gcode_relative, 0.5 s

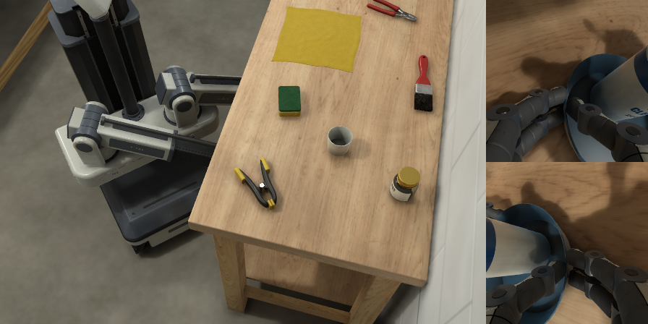R 376 502 275, -13 61 -78, 77 -44 -47, 0, tips 0 -8 145, 12 6 146, -12 6 146. L 311 615 275, 71 -20 -68, 2 -95 30, 0, tips 0 7 145, 12 -7 146, -12 -8 147. Camera 1252 -171 2086, -48 24 -84, 49 87 -3

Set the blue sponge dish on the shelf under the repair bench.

T1 G91 G1 X-0.1 Y0.4 Z-0.6 A-0.3 B-0.5 C-0.1 S17.1
T1 M100 (thumb) 0.0 -15.2 1.3
T1 M100 (index) 0.0 16.7 1.3
T1 M100 (middle) 0.0 17.8 1.3
T2 G91 G1 X0.0 Y0.0 Z0.0 A0.0 B0.0 C0.0 S16.5
T2 M100 (thumb) 0.0 16.1 2.1
T2 M100 (index) 0.0 -16.1 1.5
T2 M100 (middle) 0.0 -16.1 1.4
